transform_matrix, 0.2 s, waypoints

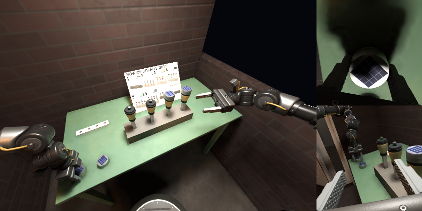R 507 -211 291, -10 99 -9, 99 10 3, 80. L 306 389 27, 0 0 -100, 97 25 0, 57. Base. Camera 132 -1 659, 70 -1 -71, -2 -100 0
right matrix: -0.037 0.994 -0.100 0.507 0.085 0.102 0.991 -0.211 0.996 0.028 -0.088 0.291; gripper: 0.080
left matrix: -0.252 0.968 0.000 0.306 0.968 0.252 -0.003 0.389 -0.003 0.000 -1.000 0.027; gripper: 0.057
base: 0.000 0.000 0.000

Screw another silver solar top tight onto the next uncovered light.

right matrix: -0.037 0.994 -0.099 0.507 0.085 0.102 0.991 -0.211 0.996 0.028 -0.088 0.291
left matrix: -0.353 0.936 -0.004 0.316 0.935 0.353 -0.026 0.379 -0.023 -0.013 -1.000 0.067; gripper: 0.047
base: 0.000 0.000 -0.001
